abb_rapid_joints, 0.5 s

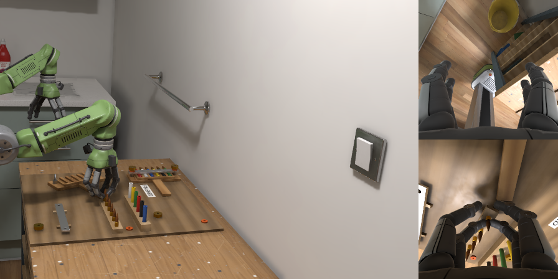R joints -5 5 39 68 121 146 96, 533 -159 45, 0 0 -100, 87 50 0, 20, tips 18 -18 146, 18 18 147, -18 9 144, -18 -10 144. L joints 35 -16 84 46 118 150 -144, 422 440 125, 0 0 -100, 68 -73 0, 126, tips 18 74 147, 18 -74 147, -18 -74 147, -18 74 147. Torso joints 725. Base. Camera 226 -1740 701, 37 89 -27, 93 -36 9
T_ROB_R: MoveAbsJ [-4.7,4.8,38.8,68.4,121.5,146.1,96.1], vmax, fine, tool0;
T_ROB_R: g_MoveTo 19.6;
T_ROB_R: Set_thumb [18.5,-17.6,146.5];
T_ROB_R: Set_index [18.4,18.0,146.9];
T_ROB_R: Set_middle [-18.4,9.5,143.5];
T_ROB_R: Set_ring [-18.4,-9.7,143.6];
T_ROB_L: MoveAbsJ [35.5,-16.0,83.6,46.1,118.1,150.1,-144.3], vmax, fine, tool0;
T_ROB_L: g_MoveTo 126.1;
T_ROB_L: Set_thumb [18.4,74.0,146.6];
T_ROB_L: Set_index [18.4,-74.1,146.5];
T_ROB_L: Set_middle [-18.4,-74.1,146.5];
T_ROB_L: Set_ring [-18.4,74.1,146.5];
Set_torso [724.6];
Set_base [0.0,0.0,0.0];

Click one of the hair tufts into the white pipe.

T_ROB_R: MoveAbsJ [-4.6,2.6,53.2,61.1,110.4,159.1,84.9], vmax, fine, tool0;
T_ROB_R: g_MoveTo 20.3;
T_ROB_R: Set_thumb [18.5,-18.3,146.9];
T_ROB_R: Set_index [18.4,18.1,146.8];
T_ROB_R: Set_middle [-18.4,-10.4,132.7];
T_ROB_R: Set_ring [-18.4,10.0,133.0];
Set_base [0.1,-0.1,0.0];
